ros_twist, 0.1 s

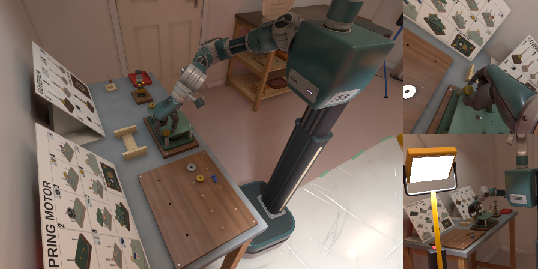R 527 -123 96, 1 0 -100, 100 5 1, 19, tips 14 23 125, 17 69 126, 7 44 69, -10 41 62, -22 41 56. Base. Camera 658 471 671, -30 -65 -70, -93 36 7

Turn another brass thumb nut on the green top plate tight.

twist: {linear: {x: 0.000, y: 0.000, z: 0.000}, angular: {x: 0.00, y: 0.00, z: 0.00}}
gripper: {position: 0.010}
thumb: {thumb_x: -0.038, thumb_y: 0.029, thumb_z: 0.001}
index: {index_x: 0.041, index_y: -0.030, index_z: 0.001}
middle: {middle_x: 0.000, middle_y: 0.000, middle_z: 0.000}
ring: {ring_x: 0.000, ring_y: 0.000, ring_z: 0.000}
little: {little_x: 0.000, little_y: 0.000, little_z: 0.000}
cmd_vel: {linear: {x: 0.000, y: 0.000}, angular: {z: 0.00}}
